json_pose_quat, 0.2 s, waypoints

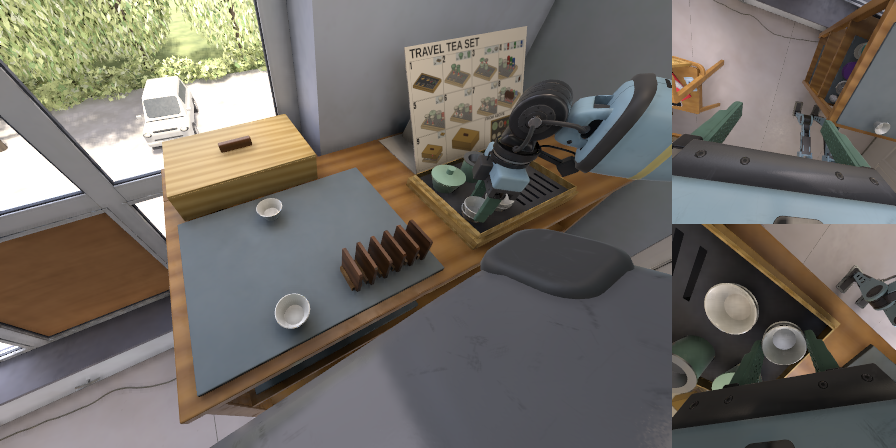R 356 -492 55, -1 0 -100, -72 69 0, 56. L 445 380 293, 0 0 -100, 0 -100 0, 110. Base. Head -30 51. Camera 195 -38 441, 55 -32 -78, -50 -87 0
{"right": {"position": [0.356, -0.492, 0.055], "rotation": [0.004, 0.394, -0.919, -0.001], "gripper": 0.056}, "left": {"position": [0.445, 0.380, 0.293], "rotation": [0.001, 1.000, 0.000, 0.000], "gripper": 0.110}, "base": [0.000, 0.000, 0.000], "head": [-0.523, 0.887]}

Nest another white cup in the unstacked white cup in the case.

{"right": {"position": [0.356, -0.492, 0.053], "gripper": 0.046}}
